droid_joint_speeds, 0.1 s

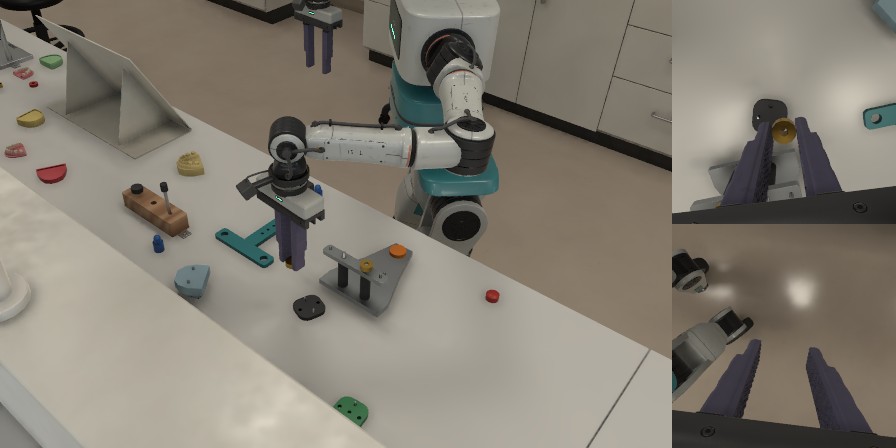R joints 121 49 -107 131 -70 82 -148, 320 -178 168, 0 0 -100, 72 -70 0, 49. L joints 117 86 -112 88 92 -94 44, 387 562 129, 1 0 -100, 67 -74 0, 25. Torso joints 388. Base. Camera 354 1505 966, -4 -78 -62, -100 4 1

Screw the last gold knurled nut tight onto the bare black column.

[0.01, 0.04, 0.00, 0.02, 0.00, 0.01, -0.02, 0.62, 0.00, 0.00, 0.00, 0.03, 0.00, 0.00, 0.03, 1.00, 0.000, -0.005, -0.004, 0.02]
